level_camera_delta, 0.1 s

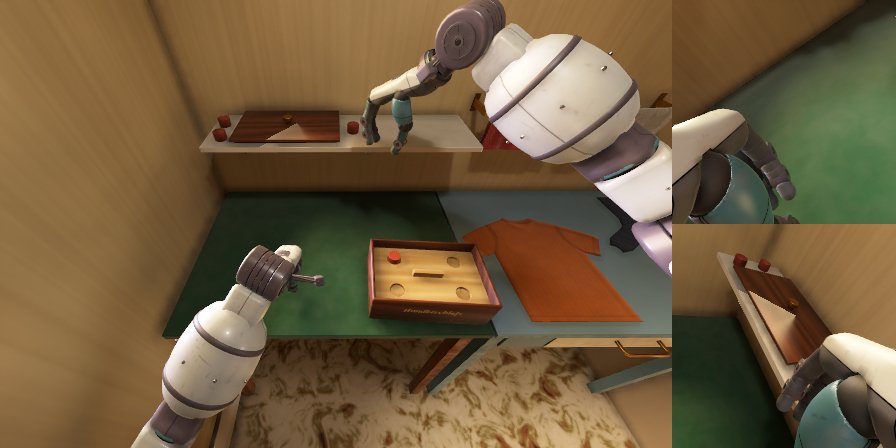R 113 302 567, -1 100 0, -67 -1 74, 50, tips 21 23 153, 30 93 155, 5 94 155. L -117 632 392, -1 100 1, 5 1 -100, 17, tips 21 -39 153, 30 -76 154, 6 -77 154. Base. Head 0 46. Camera 682, 0 72 70, 100 0 0

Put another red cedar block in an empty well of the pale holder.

R482486543501513500501t500500500i500500500m500500500 L500500501500500500501t500500500i500500500m500500500 B500500500
